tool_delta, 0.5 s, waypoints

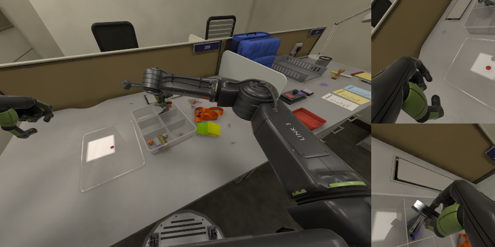R -110 364 492, 1 99 14, 3 -14 99, 8, tips 16 30 124, 16 60 125, 7 45 63, -10 43 56, -22 42 51. L -435 281 254, 0 100 0, -8 0 -100, 17, tips 17 -24 107, 17 -69 107, 7 -43 74, -10 -40 66, -22 -39 60. Base. Head -6 46. Camera 440, 0 72 70, 100 0 0

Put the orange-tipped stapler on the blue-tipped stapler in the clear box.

R500496531500500500492t501511497i502488496m500500500r500499500l501499501 L500500500500500500501t500500500i500500500m500500499r500501500l500500500 B500500500 E500500
